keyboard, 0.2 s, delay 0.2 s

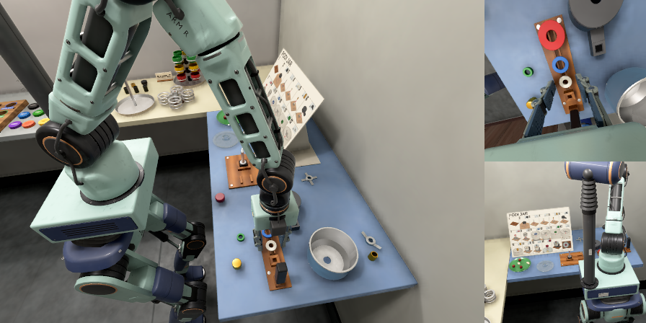R 49 596 289, 0 100 0, 99 0 14, 51. Base. Camera 1435, -4 70 71, 100 5 0

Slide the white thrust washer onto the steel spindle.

-
